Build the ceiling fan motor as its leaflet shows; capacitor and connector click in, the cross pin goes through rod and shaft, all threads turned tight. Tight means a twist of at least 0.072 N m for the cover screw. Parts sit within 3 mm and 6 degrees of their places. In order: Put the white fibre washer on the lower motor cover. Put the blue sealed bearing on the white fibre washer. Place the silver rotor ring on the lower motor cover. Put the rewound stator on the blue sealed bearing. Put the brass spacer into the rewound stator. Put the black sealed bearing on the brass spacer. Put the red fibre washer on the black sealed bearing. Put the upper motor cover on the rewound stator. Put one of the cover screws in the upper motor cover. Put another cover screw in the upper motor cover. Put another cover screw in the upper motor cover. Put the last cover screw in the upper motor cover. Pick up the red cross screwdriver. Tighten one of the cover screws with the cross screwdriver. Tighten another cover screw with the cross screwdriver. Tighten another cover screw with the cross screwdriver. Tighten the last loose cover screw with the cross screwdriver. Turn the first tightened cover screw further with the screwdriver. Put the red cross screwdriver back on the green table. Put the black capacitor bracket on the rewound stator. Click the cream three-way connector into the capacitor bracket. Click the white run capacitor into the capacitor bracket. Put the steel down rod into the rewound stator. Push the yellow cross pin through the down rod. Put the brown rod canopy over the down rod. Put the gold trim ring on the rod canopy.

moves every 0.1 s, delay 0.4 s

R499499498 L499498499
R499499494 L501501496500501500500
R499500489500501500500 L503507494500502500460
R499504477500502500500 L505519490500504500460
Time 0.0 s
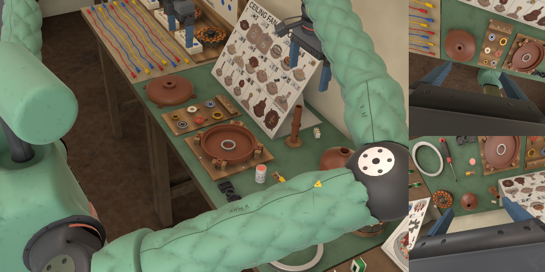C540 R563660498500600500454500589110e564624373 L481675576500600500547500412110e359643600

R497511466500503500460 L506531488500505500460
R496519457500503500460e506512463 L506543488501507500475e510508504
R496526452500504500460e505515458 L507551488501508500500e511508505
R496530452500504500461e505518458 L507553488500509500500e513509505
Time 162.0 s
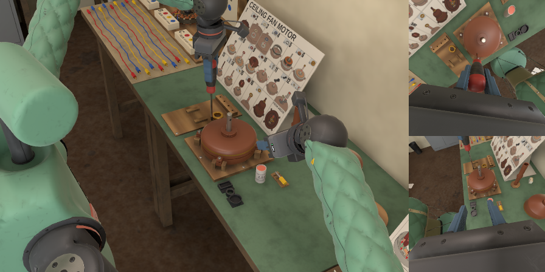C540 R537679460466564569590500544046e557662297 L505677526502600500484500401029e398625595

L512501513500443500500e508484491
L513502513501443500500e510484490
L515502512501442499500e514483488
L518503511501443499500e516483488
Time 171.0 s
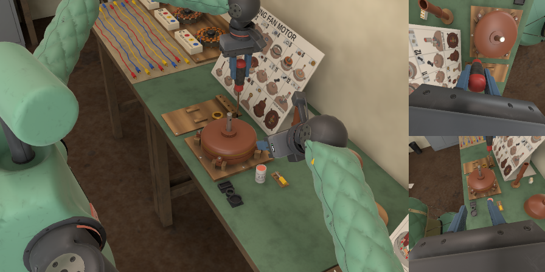C540 R537679460466564569590500544046e557662297 L524685539500600500413500451029e412636598

L499498500501440500500e503484493
L499498500500439500500
L499498500500439499500e502484492
L498499500500440499500
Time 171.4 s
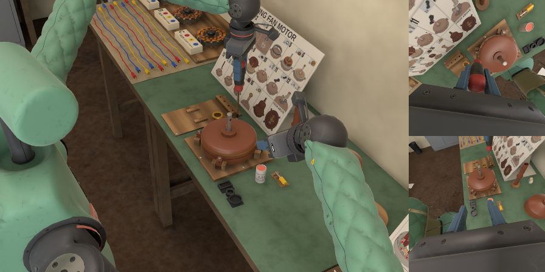C540 R537679460466564569590500544046e557662297 L525685539501600500478501402029e411631596

L498498500500440499500e502484491
L499498500500439500500
L499498500501441500500e504481489
L499499500501439500500
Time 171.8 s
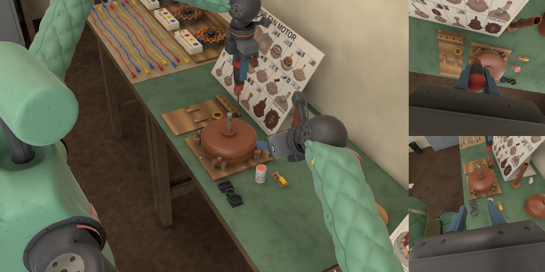C540 R537679460466564569590500544046e557662297 L524685539500600501560501420029e410624593

L498498500501440499500e503481488
L499500500500446499500e503483489
L499503500500468500500
L499507500500488500500
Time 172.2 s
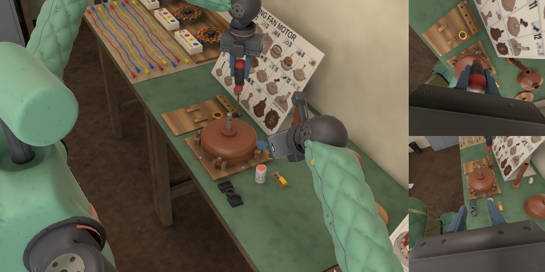C540 R537679460466564569590500544046e557662297 L524685539499600501600501492029e409616589

hold
L498502500
hold
hold
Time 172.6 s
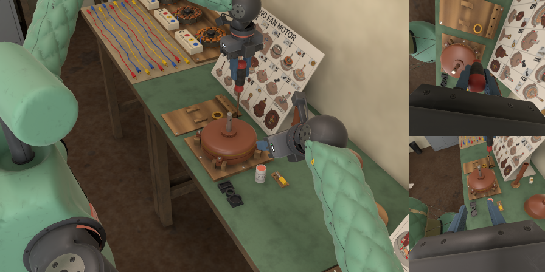C540 R537679459466564569590500544046e557662297 L524687539499600500586501551029e409612586

L499502501500524500500
L499502501500548500500e508519510
L499502501499559500500
L499502501499562500500e509521510
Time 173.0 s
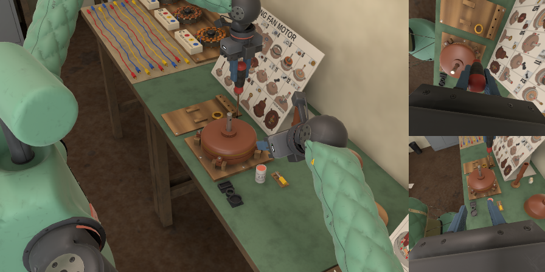C540 R537679459466564569590500544046e557662297 L524687539499600501586500551029e409612586

L499502500500561500500
L499502500500560500500e508520509
L499502500500562500500
L499502501500561500500e508521509
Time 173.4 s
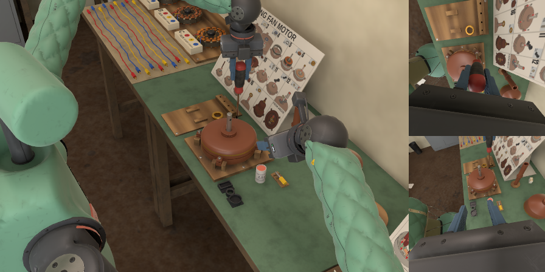C540 R537679459466564569590500544046e557662297 L524687539499600501600501490029e410619590

L499502501500562500500e507519508
L499502500500562500500
L499502500500561500500e507519507
L499502500500561500500e506517506
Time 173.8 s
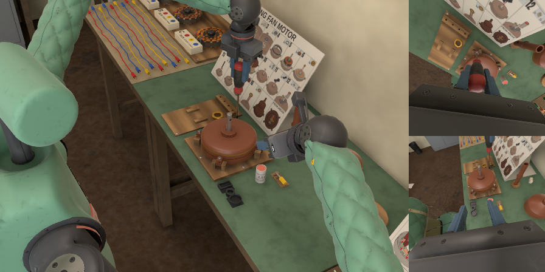C540 R537679459466564569590500544046e557662297 L524687538500600501559501419029e411626594

L499502501499561500500
L499502500500562500500e506519507
L499502501499562499500e506516505
L499503500499561499500
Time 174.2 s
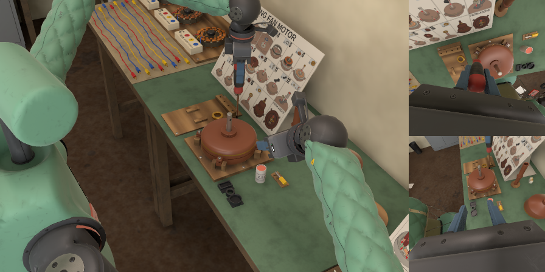C540 R537679459466564569590500544046e557662297 L524687538500600501478501402029e412632596

L499503500499561499500e506517505
L499503500500560499500
L499503500499559500500e506515504
L499503501499559500500
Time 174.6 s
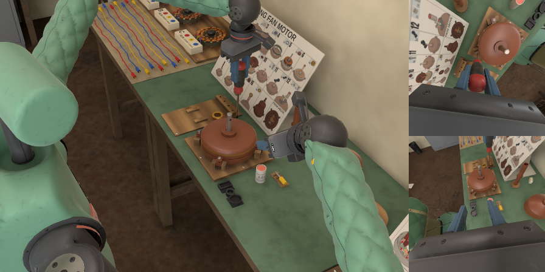C540 R537679460466564569590500544046e557662297 L524687539500600500412500453029e413638598

L499503500499558500500e507515503
L499503500499558500500
L499503500499558499500e506514503
L499500500499542499500
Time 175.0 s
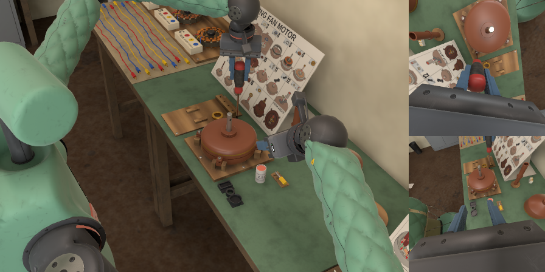C540 R537679459466564569590500544046e557662297 L524687539500600500406500534029e414643600

L499495500500516499500
L499493500500486499500
L499494500500462499500e500493498
L498497499500448500500e501490497
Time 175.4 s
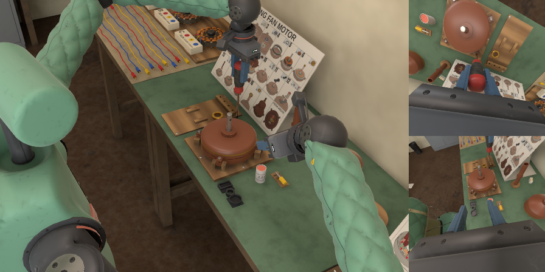C540 R537679460466564569590500544046e557662297 L524687539499600500458500591029e415647601

L499497499500443500500
L499498499500442500500e502490496
L499499500500443500500
L499499500501442500500e502487495
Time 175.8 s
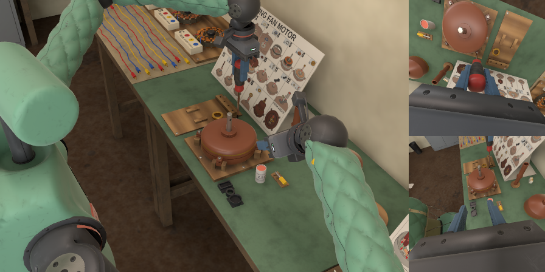C540 R537679460466564569590500544046e557662297 L524686539500600499435501576029e414644600

L499498500501443500500
L499498499500443500500e502487495
L499499500500442499500
L499498500500442499500e501488495
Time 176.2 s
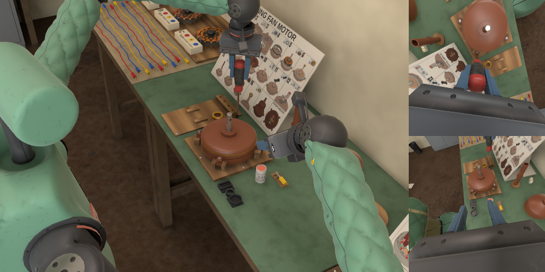C540 R537679460466564569590500544046e557662297 L524686539500600499400501504029e413640599

L499498500500442500500
L499498500500441500500e503485493
L499499500501440500500
L499498500501439500500e503484492
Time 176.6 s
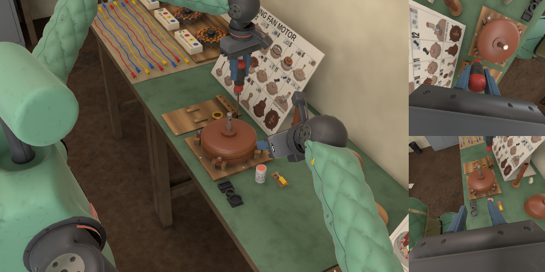C540 R537679460466564569590500544046e557662297 L524686539501600500429501430029e412634597

L499498500500440499500
L499498500500439499500e502484492
L498499500500440500500
L499498500500440500500e504482490
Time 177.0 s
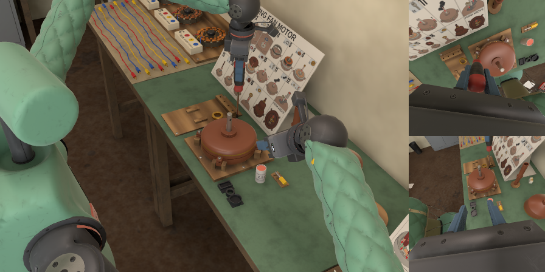C540 R537679460466564569590500544046e557662297 L524686539500600501504501400029e411628595

L499498500500439499500
L499498500501440499500e503482489
L498499500501439500500
L499499500500445500500e504482488
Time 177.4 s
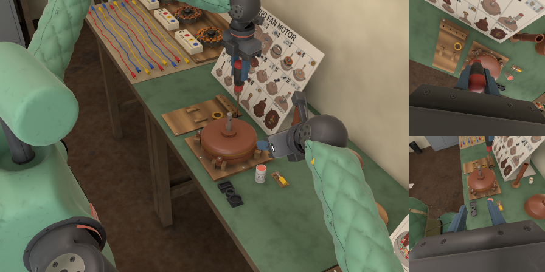C540 R537679460466564569590500544046e557662297 L524686539499600501579501439029e410621591

L499503500500466500500
L499506500
L498506500500498500500
hold
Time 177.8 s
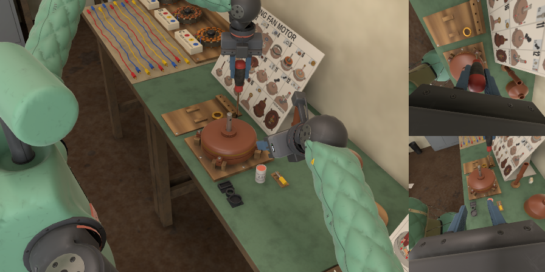C540 R537679459466564569590500544046e557662297 L524686539499600501598501519029e409613587

hold
hold
L499503501500524500500
L499503500500548500500e508519511
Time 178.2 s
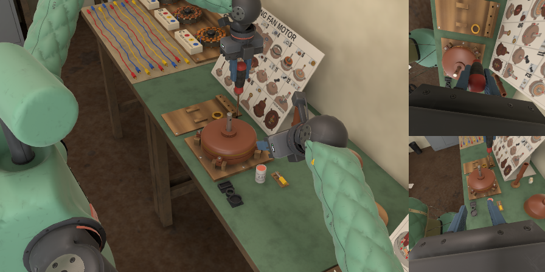C540 R537679459466564569590500544046e557662297 L524687539499600501592500538029e409612586

L499503501499559500500
L499503501499562500500e508521511
L499503501499561500500
L499503500500562500500e507521509
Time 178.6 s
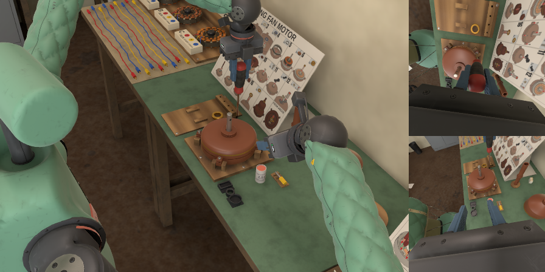C540 R537679459466564569590500544046e557662297 L524687539499600501598501519029e409616588

L499503500500561500500
L499503500500562500500e507520508
L499503500500561500500
L498503500500561500500e506517507
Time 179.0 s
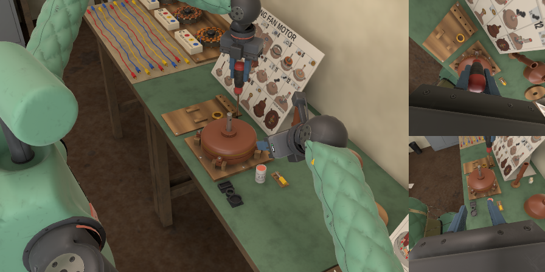C540 R537679459466564569590500544046e557662297 L524687539500600501579501439029e410623592

L499503501499562500500
L499503501499561500500e506518507
L499503500500561500500
L498503500500561499500e506516505
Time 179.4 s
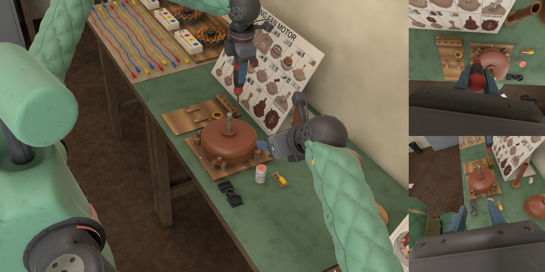C540 R537679459466564569590500544046e557662297 L524687538500600501506501400029e412630595

L498503500500561500500
L499503501499562500500e506517505
L499503501499562500500
L499503500499560500500e507516504
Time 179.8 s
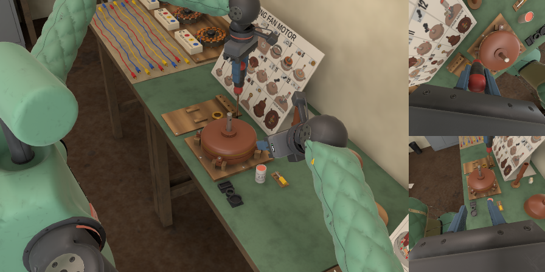C540 R537679459466564569590500544046e557662297 L524687538500600501429501430029e413636598

L499503500500560500500
L499503500500558500500e508514503
L499503501499558500500
L498503500499558500500e506514503
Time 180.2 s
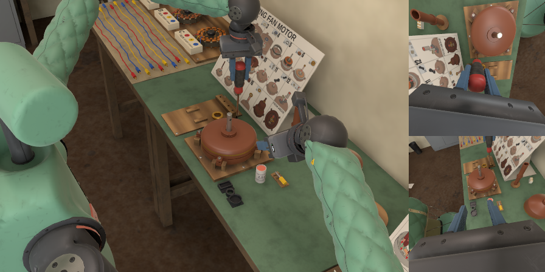C540 R537679459466564569590500544046e557662297 L524687539500600500400500508029e414641599

L498503500499558500500
L499500500500542500500
L499496500499517500500e505503500
L499494500499486500500e502495498
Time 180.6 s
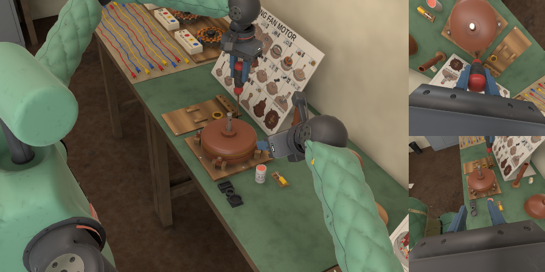C540 R537679459466564569590500544046e557662297 L524687539499600500437500577029e415646601

L498494500500462499500e500493498
L498496500501448499500e501492497
L499497499501444499500e501490497
L499499499500441500500
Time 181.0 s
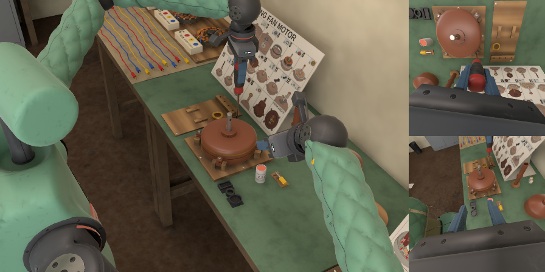C540 R537679460466564569590500544046e557662297 L524687539499600499475500597029e415647601

L499498500500442500500e502489496
L499499500500444500500
L500498500500443499500e502488495
L499499500500442500500
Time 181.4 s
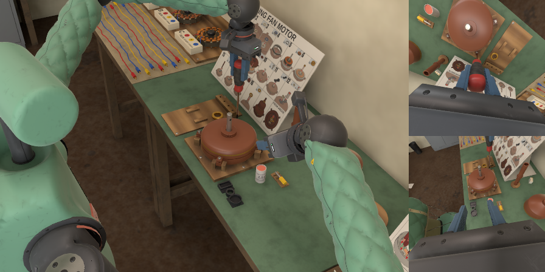C540 R537679460466564569590500544046e557662297 L524686539501600500417501555029e414643600

L499498500500443500500e502487495
L499498499500443500500
L499498499501441500500e502486494
L499499500501440500500
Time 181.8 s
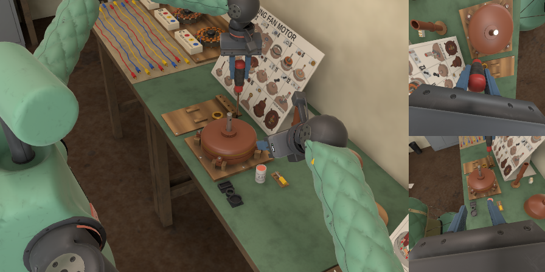C540 R537679460466564569590500544046e557662297 L524686539501600500403501477029e412638598

L499498500501440499500e502485493
L499498500500440499500
L499498500500440499500e502484493
L499499500500440500500
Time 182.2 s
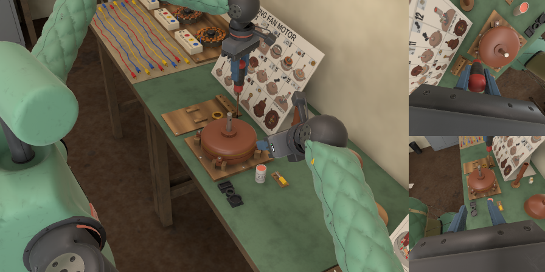C540 R537679460466564569590500544046e557662297 L524686539500600501451501413029e412632596

L499498500500439500500e503483491
L499498500500439500500
L498498500500440499500e502483490
L498499500501440499500
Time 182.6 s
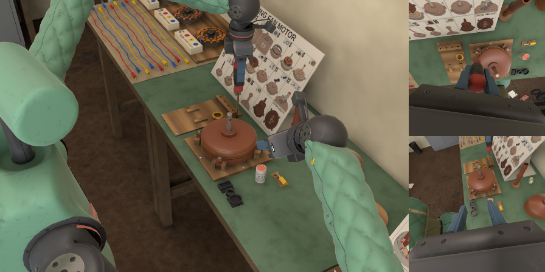C540 R537679460466564569590500544046e557662297 L524686539500600501532501405029e410625593

L498498500501440500500e503480488
L499499500500446500500
L499503500500465499500
L499507500500487499500e507508503
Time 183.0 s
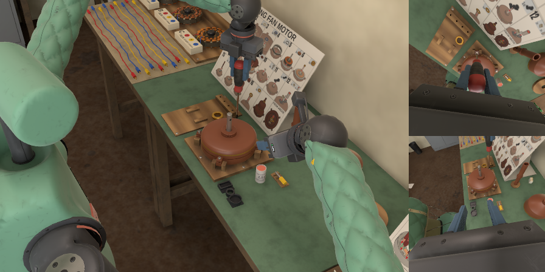C540 R537679460466564569590500544046e557662297 L524686539500600501593500464029e409618590

L499505501e508510505
L499503501
hold
hold
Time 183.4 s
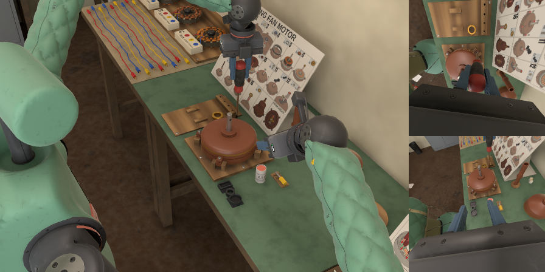C540 R537679459466564569590500544046e557662297 L524687539500600501597500524029e409614588

L499503500500524500500
L499503500500548500500e509519508
L499503500500560500500
L499503501499561500500e508522510
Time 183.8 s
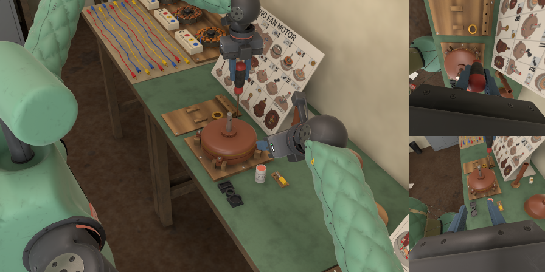C540 R537679459466564569590500544046e557662297 L524687539500600500597500525029e409615588

L499503501499562500500
L499503500500562500500e508520509
L499503500500561500500
L499503500500561500500e506518507
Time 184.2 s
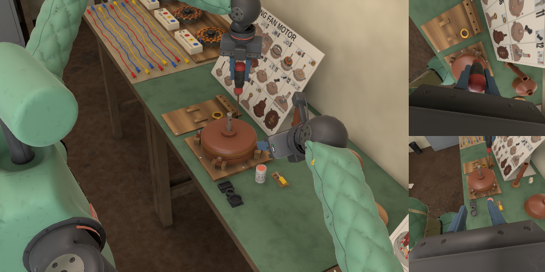C540 R537679459466564569590500544046e557662297 L524687538500600501593501464029e410622592

L499503501499562500500
L498503500500562500500e506517506
L499503500500562500500
L499504500500562500500e506517506
